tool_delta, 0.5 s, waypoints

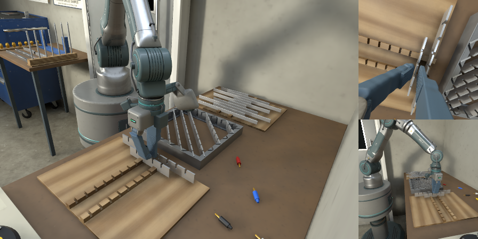R -56 401 545, -1 100 1, 62 0 79, 11. Base. Camera 1273, 3 47 88, 100 -6 0

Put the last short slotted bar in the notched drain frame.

R500497524 B500500500
